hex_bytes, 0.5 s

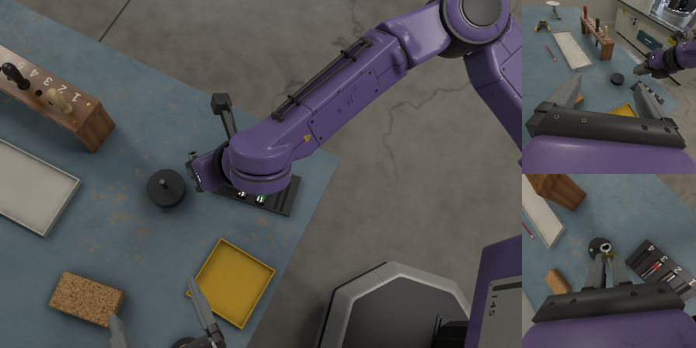R -100 740 250, -49 84 24, 79 32 52, 17. L -131 618 20, -41 40 82, 90 2 44, 94. Camera 1700, 0 95 31, 100 0 0

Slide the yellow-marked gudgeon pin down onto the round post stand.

86B6E585C956AB648EFFC800800800800800800000
